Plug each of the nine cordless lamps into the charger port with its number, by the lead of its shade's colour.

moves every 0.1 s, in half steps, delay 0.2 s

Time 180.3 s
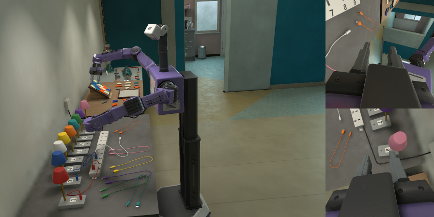C522 R352659801493577436400495505040e439606824 L393688678512532594510405531040e454634593

L534510569505474458500
L534508567505474458500e503512497
L532510563502476457500
L529510558500476458500
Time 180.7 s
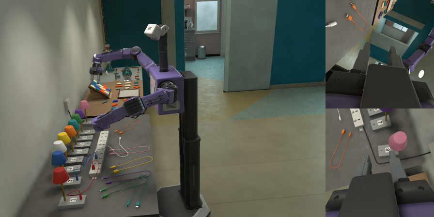C522 R352659801493577436400495505040e439606824 L399690691504526596480406527040e454634593

L525510553496478457500
L521510548494478458500
L519510542493478456500
L517512536493478456500
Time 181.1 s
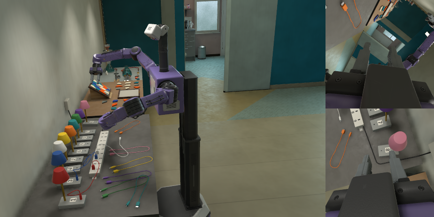C522 R352659801493577436400495505040e439606824 L404692701498527596455414524040e453634594

L515514531491480456500
L513518525491480456500
L510520522489480457500
L508522518489480457500
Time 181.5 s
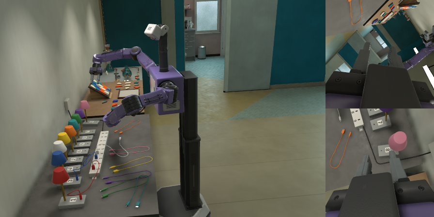C522 R352659801493577436400495505040e439606824 L406694706495532595435427521040e451632596

L507524514489480457500
L506528511489480457500
L506530506487480458500
L506534504487480458500
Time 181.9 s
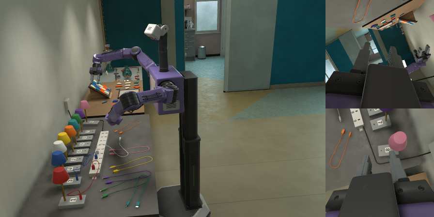C522 R352659801493577436400495505040e439606824 L407698709492540591415450515040e448628600

L505538502487480458500
L504546501487478458500
L504554499487478458500
L503564497486478458500
